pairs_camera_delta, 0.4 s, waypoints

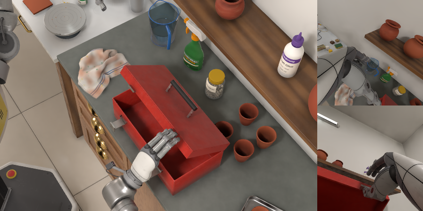R 31 98 1544, 72 -54 43, 16 -48 -86, 39, tips 15 26 133, 24 77 135, 7 84 135, -11 81 131. L -162 -348 1615, 70 55 45, -8 69 -72, 104, tips 9 10 133, 25 -112 135, 7 -113 135, -11 -113 131. Camera 1621, 1 -53 -85

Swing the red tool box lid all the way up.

R: position x=+25 y=-27 z=-14 rotation rx=+5.4 ry=+4.9 rz=-3.3 grip=-7 thumb thumb_x=+0 thumb_y=+4 thumb_z=-1 index index_x=+0 index_y=-2 index_z=+0 middle middle_x=+0 middle_y=-4 middle_z=+0 ring ring_x=+0 ring_y=-6 ring_z=+0 | L: position x=+0 y=+0 z=+0 rotation rx=+0.0 ry=+0.1 rz=+0.0
